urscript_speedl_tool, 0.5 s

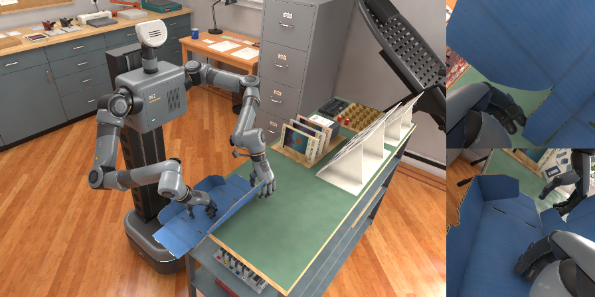R -75 907 817, 1 100 -1, 92 0 40, 45, tips 17 16 124, 26 77 125, 6 78 124, -15 78 121. L 153 881 922, -12 98 16, -57 -20 79, 44, tips 17 -16 123, 26 -77 125, 6 -77 125, -15 -78 121. Base. Camera 1786, 1 59 81, 100 -1 0

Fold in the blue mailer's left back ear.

speedl(in_tool([0.000, 0.000, 0.000, 0.00, 0.00, 0.00]), a=5) # right
rq_move(137) # right
set_thumb([-0.002, -0.001, 0.001]) # right
set_index([0.000, 0.000, 0.000]) # right
set_middle([0.000, 0.000, 0.000]) # right
set_ring([0.000, 0.000, 0.000]) # right
speedl(in_tool([0.031, 0.101, 0.021, 0.04, 0.20, 0.00]), a=5) # left
rq_move(136) # left
set_thumb([0.000, 0.000, 0.000]) # left
set_index([0.000, 0.000, 0.000]) # left
set_middle([0.000, 0.000, 0.000]) # left
set_ring([0.000, 0.000, 0.000]) # left
set_base([0.000, 0.000, 0.000])
